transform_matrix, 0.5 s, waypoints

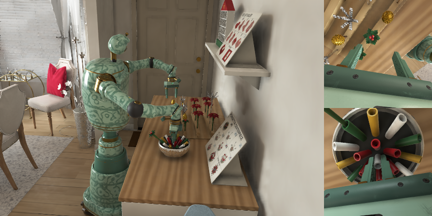R 499 -251 909, 0 0 -100, 13 99 0, 15. L 446 232 1047, 3 -16 -99, -85 -53 5, 71. Base. Camera 547 -1755 1691, -8 93 -35, 100 9 2
right matrix: -0.991 0.135 -0.003 0.499 0.135 0.991 0.004 -0.251 0.003 0.003 -1.000 0.909; gripper: 0.015
left matrix: 0.532 -0.846 0.033 0.446 -0.834 -0.530 -0.156 0.232 0.150 0.055 -0.987 1.047; gripper: 0.071
base: 0.000 0.000 0.000

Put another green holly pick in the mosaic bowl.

right matrix: -1.000 0.020 -0.002 0.499 0.020 1.000 0.006 -0.250 0.002 0.006 -1.000 0.902; gripper: 0.000
left matrix: 0.557 -0.830 0.008 0.460 -0.830 -0.557 0.004 0.309 0.002 -0.009 -1.000 1.038
